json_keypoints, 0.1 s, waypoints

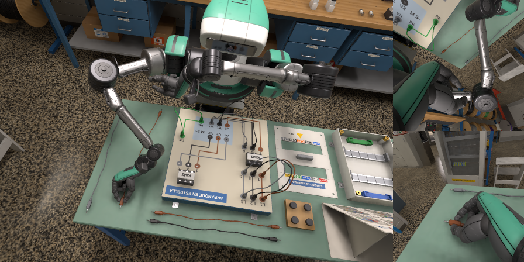R 608 -311 13, 71 1 -71, 1 -100 0, 1, tips 16 35 124, 16 58 125, 7 45 65, -10 41 59, -21 41 53. L 327 -228 347, -22 -96 -17, 11 -20 97, 11, tips 15 -28 125, 15 -65 125, 7 -44 74, -10 -40 66, -22 -39 59. Base. Camera 828 -68 875, -55 -1 -83, -13 99 7
{"right": {"points": [523.0, -311.5, 98.1, 607.7, -299.9, 13.2, 608.0, -321.4, 13.3], "thumb": [15.8, 34.9, 123.6], "index": [16.1, 58.0, 124.8], "middle": [6.5, 44.7, 65.0], "ring": [-9.9, 41.4, 58.5], "little": [-21.4, 40.6, 52.9]}, "left": {"points": [352.8, -113.1, 367.8, 328.3, -231.4, 362.6, 324.8, -225.2, 332.0], "thumb": [15.3, -27.9, 124.7], "index": [15.3, -65.0, 125.2], "middle": [6.6, -43.6, 73.7], "ring": [-9.6, -39.9, 66.2], "little": [-21.6, -39.2, 59.5]}, "base": [0.0, 0.0, 0.000]}

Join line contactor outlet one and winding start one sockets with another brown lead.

{"right": {"points": [523.7, -312.0, 98.9, 607.7, -300.1, 13.4, 607.9, -321.1, 13.3], "thumb": [15.6, 40.9, 122.4], "index": [16.1, 52.5, 123.4], "middle": [6.5, 44.7, 64.8], "ring": [-10.4, 41.0, 59.2], "little": [-21.1, 40.7, 52.7]}, "left": {"points": [307.2, -117.6, 374.7, 345.8, -224.8, 334.1, 322.3, -221.7, 315.0], "thumb": [15.4, -27.9, 124.7], "index": [15.2, -64.9, 125.2], "middle": [6.5, -43.7, 73.1], "ring": [-9.6, -39.9, 66.3], "little": [-21.4, -39.3, 58.6]}, "base": [0.0, 0.4, 0.001]}
